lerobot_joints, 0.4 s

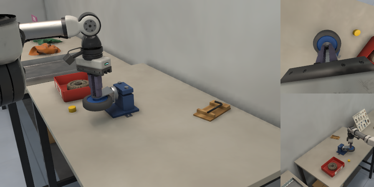R joints -94 92 87 121 87 92 138, 586 230 105, 0 0 -100, -27 96 0, 12. Torso joints 671. Base. Camera 139 -566 473, 57 72 -39, 77 -63 -4
{"j1.pos": -94.1, "j2.pos": 91.7, "j3.pos": 86.7, "j4.pos": 120.9, "j5.pos": 86.9, "j6.pos": 92.0, "j7.pos": 137.6, "grip.pos": 11, "t1.pos": 671.0, "forward.pos": 0.0, "left.pos": 0.0, "turn_left.pos": 0.0}

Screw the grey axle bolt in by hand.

{"j1.pos": -94.1, "j2.pos": 91.3, "j3.pos": 86.5, "j4.pos": 121.1, "j5.pos": 87.3, "j6.pos": 91.9, "j7.pos": 155.2, "grip.pos": 0, "t1.pos": 671.1, "forward.pos": 0.1, "left.pos": 0.0, "turn_left.pos": 0.0}
